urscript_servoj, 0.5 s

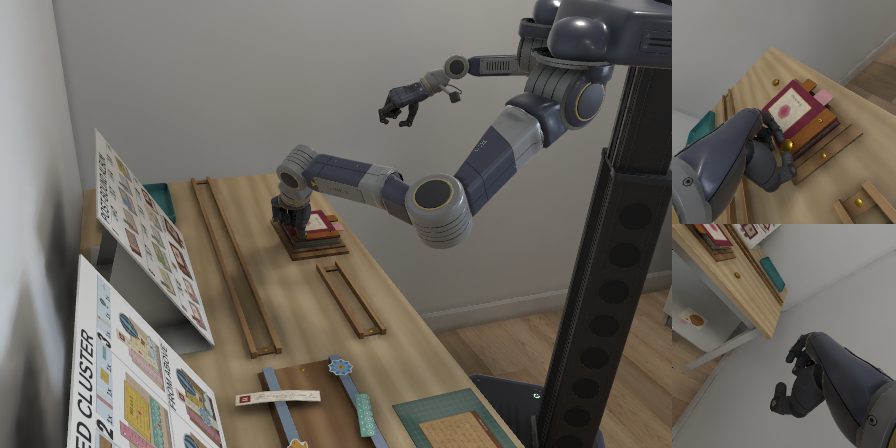R joints 105 75 -101 110 82 -33 -36, 437 -395 141, 33 -17 -93, 83 53 20, 20, tips 16 23 106, 17 72 107, 6 44 74, -10 40 66, -21 39 59. L joints 43 59 -81 68 86 -59 -50, 555 148 33, 0 0 -100, -41 91 0, 7, tips 20 -32 107, 19 -63 108, 6 -45 69, -10 -41 62, -22 -41 56. Torso joints 590. Base. Camera 235 1258 639, 19 -88 -44, -97 -23 4
servoj([1.8388, 1.3150, -1.7701, 1.9157, 1.4244, -0.5834, -0.6233]) # right
rq_move(202) # right
set_thumb([0.016, 0.023, 0.106]) # right
set_index([0.017, 0.072, 0.107]) # right
set_middle([0.006, 0.044, 0.074]) # right
set_ring([-0.010, 0.040, 0.066]) # right
set_little([-0.021, 0.039, 0.059]) # right
servoj([0.7456, 1.0229, -1.4193, 1.1906, 1.4938, -1.0366, -0.8754]) # left
rq_move(237) # left
set_thumb([0.020, -0.032, 0.107]) # left
set_index([0.019, -0.063, 0.108]) # left
set_middle([0.006, -0.045, 0.069]) # left
set_ring([-0.010, -0.041, 0.062]) # left
set_little([-0.022, -0.041, 0.056]) # left
set_torso([0.590])
set_base([0.000, 0.000, 0.0000])

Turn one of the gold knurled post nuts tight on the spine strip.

rq_move(204) # right
set_index([0.016, 0.072, 0.107]) # right
set_little([-0.021, 0.039, 0.060]) # right
servoj([0.7447, 1.0225, -1.4210, 1.1905, 1.4935, -1.0379, -0.8768]) # left
rq_move(226) # left
set_thumb([0.021, -0.029, 0.106]) # left
set_index([0.019, -0.066, 0.107]) # left
set_middle([0.006, -0.045, 0.068]) # left
set_ring([-0.010, -0.041, 0.063]) # left
set_little([-0.021, -0.041, 0.055]) # left
set_base([0.000, 0.000, -0.0001])
